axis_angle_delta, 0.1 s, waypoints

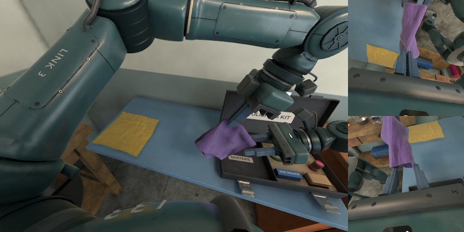R 401 -102 201, -16 90 -42, 98 18 0, 34. L 385 -34 299, -5 33 -94, -98 -17 0, 3. Base. Head 20 41. Camera 108 29 526, 71 26 -66, 35 -94 0

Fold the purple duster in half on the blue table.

right position: 1.0 3.2 0.4; rotation: 0.97 0.16 -0.17 3.1
left position: 1.3 3.2 1.2; rotation: 0.92 0.35 0.19 0.2; gripper: 0.0
base: 0.0 0.0 0.0
head: -0.1 0.0
